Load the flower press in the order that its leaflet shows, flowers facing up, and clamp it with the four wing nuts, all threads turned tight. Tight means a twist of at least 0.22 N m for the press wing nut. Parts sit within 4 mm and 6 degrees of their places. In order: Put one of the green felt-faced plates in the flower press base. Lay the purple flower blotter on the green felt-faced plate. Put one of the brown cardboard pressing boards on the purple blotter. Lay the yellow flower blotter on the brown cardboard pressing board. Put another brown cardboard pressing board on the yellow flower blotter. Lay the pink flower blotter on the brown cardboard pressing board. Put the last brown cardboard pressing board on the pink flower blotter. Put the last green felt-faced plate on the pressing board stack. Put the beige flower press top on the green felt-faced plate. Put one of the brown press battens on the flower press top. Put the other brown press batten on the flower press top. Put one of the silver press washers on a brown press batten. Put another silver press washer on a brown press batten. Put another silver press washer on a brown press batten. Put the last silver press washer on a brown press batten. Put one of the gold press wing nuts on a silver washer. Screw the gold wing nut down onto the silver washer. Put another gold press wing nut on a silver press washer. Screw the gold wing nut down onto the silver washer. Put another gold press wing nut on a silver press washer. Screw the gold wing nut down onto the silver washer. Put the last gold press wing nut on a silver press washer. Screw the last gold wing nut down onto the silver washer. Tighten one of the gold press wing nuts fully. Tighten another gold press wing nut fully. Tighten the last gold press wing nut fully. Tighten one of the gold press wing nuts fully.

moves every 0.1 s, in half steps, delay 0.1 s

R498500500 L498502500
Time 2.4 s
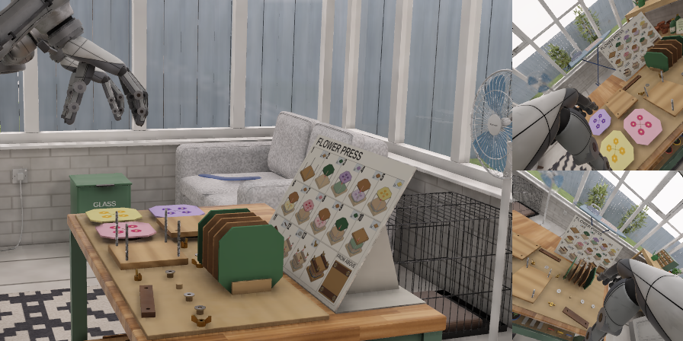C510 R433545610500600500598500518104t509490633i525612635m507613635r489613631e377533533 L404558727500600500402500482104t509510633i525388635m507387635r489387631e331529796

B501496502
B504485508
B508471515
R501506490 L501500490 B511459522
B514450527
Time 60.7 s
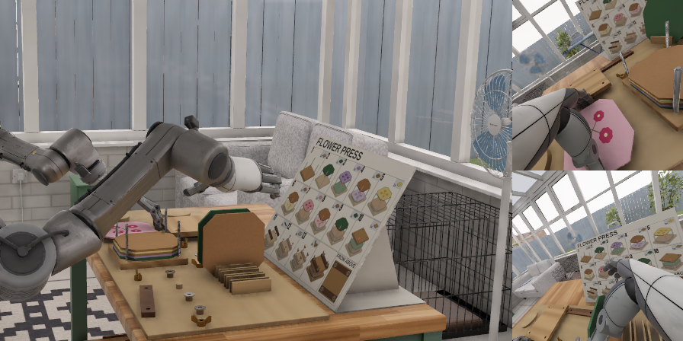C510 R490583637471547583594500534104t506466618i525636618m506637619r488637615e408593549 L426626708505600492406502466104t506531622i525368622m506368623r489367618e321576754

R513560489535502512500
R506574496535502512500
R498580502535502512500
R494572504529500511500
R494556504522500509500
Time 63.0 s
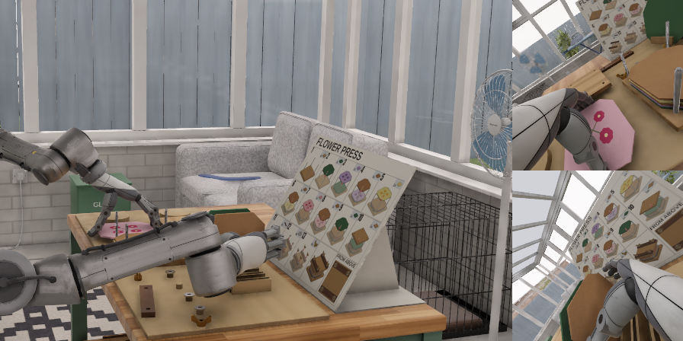C510 R491606642466505594594500534104t506468620i525635618m506635619r488635616e399603561 L427625708505600492406502466104t507523627i525376629m506377630r489377626e321576754

R493504514i500499501 Lt498499500i500501499m500500498r500501500
Rt500498498 Lt498498501r500501500
Lt499495502i500505502m500504502
Rt500498499 Lt499494502
Lt499495502
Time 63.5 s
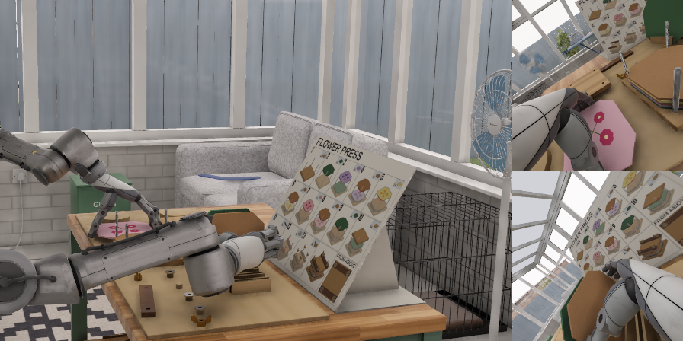C510 R490607644466505594594500534104t506468619i525634620m506634620r488635616e399603561 L427625708505600492406502466104t507523627i525378628m506378629r489377625e321576754

L498502502t499495502r500499500
L498500502t499495502
L498498502t499495502
L498492502t499495502
L498478502t499495502r500501500
Rt500501500 L498460502t499495502e542480496
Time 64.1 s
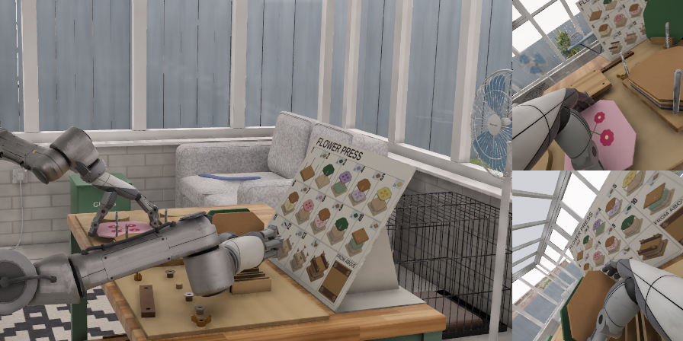C510 R490607644466505594594500534104t506467619i525634620m506634620r488635616e399603562 L426624708505600492406502466104t507523627i525378628m506379630r489376625e322575755

L500436498t499495502e550466499
L504414492t499495502r500499500
L511410477t499495502
L520418459t499495502
R496500502 L531446436500498500500t499495502r500501500
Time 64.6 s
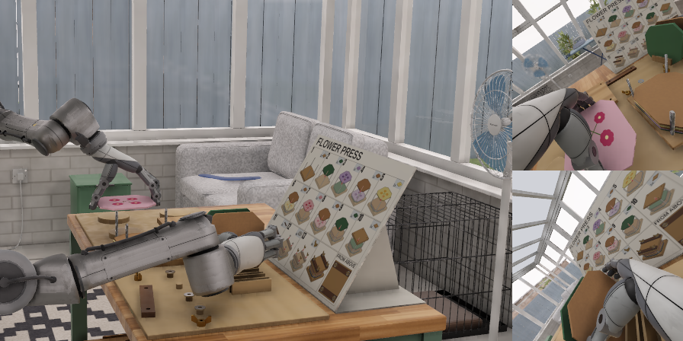C510 R490607644466505594594500534104t506468619i525634620m506634620r488635616e399604561 L429604704505600492406502466104t507524627i525378628m506379630r489376625e330565756

L538474418t499494502e621502436
L541492406t499494502e624506424
L543500406t499495502r500499500
L541506408t499495502
L538510412t499495502
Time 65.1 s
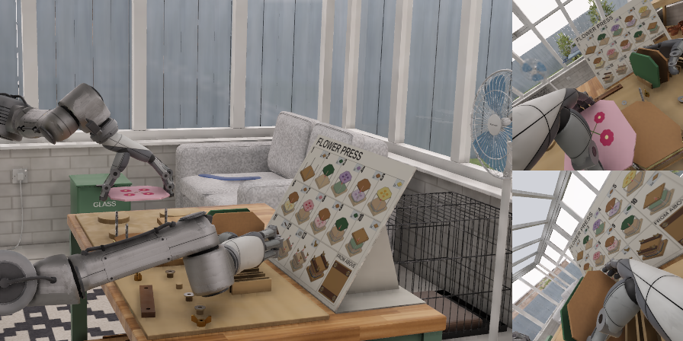C510 R490607644466505594594500534104t506468619i525634620m506634620r488635616e399604561 L440598680505600493406502465104t507523627i525378628m506379630r489376625e352568741

L528520428t499494502r500501500
L520526451t499495502
L507520476t499495502
Lt499495502r500499500
Lt499494502
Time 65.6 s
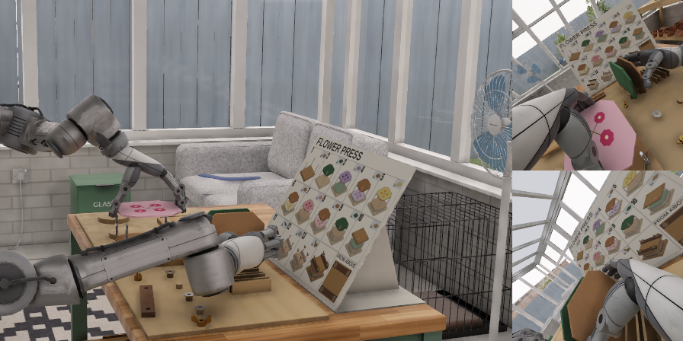C510 R490607644466505594594500534104t506468619i525634620m506634620r488635616e399604561 L446602665505600493406502465104t507523627i525378628m506379630r489377625e360571732

L498502504t499494502
Rt500499499 Lt499495502r500501500
L496510502t499495502i499504502e529492473
L494518502t499495502
L494522504t499494502
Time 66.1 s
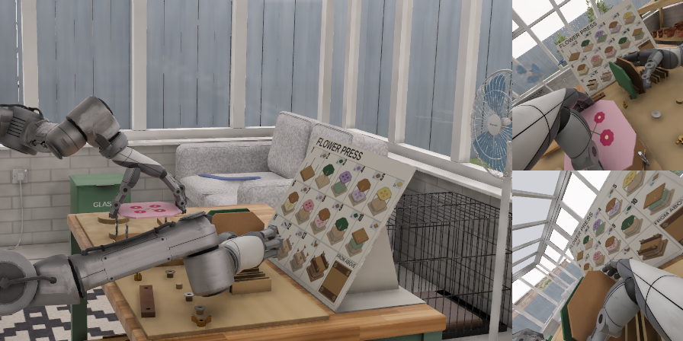C510 R490607644466505594594500534104t506468619i525634620m506634620r488635616e399604561 L446603665505600493406502465104t507523627i525378628m506379630r489377625e359571732

L496528502t499494502r500499500
L498536502t499494503i500504502
L498544502t499494502i500505502
L498546502t499494502r500501500
L498544502t499493502
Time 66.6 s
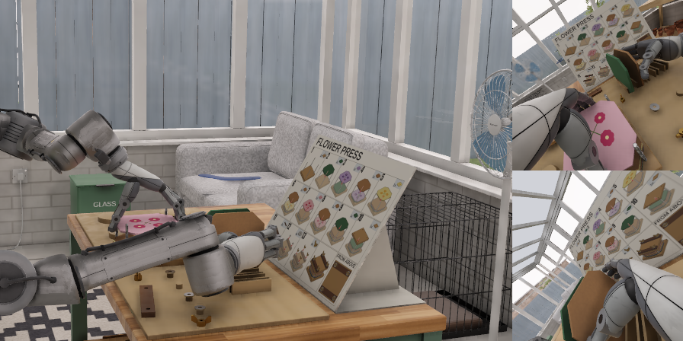C510 R490607644466505594594500534104t506468619i525634620m506634620r488635616e399604561 L445613666505600493406502465104t507523627i525378629m506379630r489376625e357576731

L498532502t499493503
L496524502t499493503r500499500
Lt499493503
Lt499493503
Lt499493503i500504502r500501500
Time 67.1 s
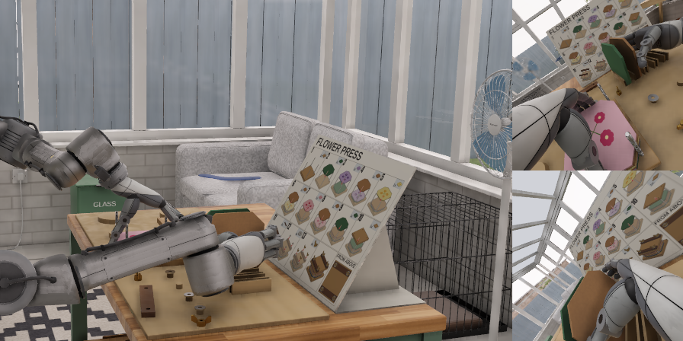C510 R490607644466505594594500534104t506468619i525634620m506634620r488635616e399604561 L445619665505600493406502465104t507523627i525378629m506378630r489376625e356579730

Lt499493503
Rt500501502i500499501m500499501r500498502 Lt499494502i500503501
Rt500504505i500496504m500496504r500495505 Lt500498500i500501500m500501500r500499500
Rt501509507i500492507m500492507r500491507 Lt500501500i500500499m500499500
Rt501508506i500490508m500490508r500490508 Lm500499499r500498499
Rt500499500i500489508m500489508r500489507 Lt500501500i500499499m500499499r500498499
Rt500497497i500498500m500495503r500494504 Lt500502498m500499499r500498498
